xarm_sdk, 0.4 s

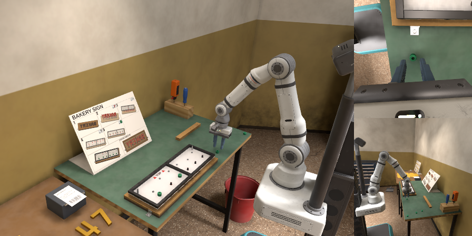R 439 -68 866, 1 0 -100, 100 -4 1, 30. Base. Camera 42 1369 1762, 37 -81 -45, -90 -44 6
arm.set_servo_cartesian([439.2, -68.3, 866.2, 179.6, -0.1, 87.4])
arm.set_gripper_position(230)
base.move(0.0, 0.0, 0.0)

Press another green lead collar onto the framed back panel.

arm.set_servo_cartesian([440.1, -68.2, 836.1, 180.1, 0.0, 87.4])
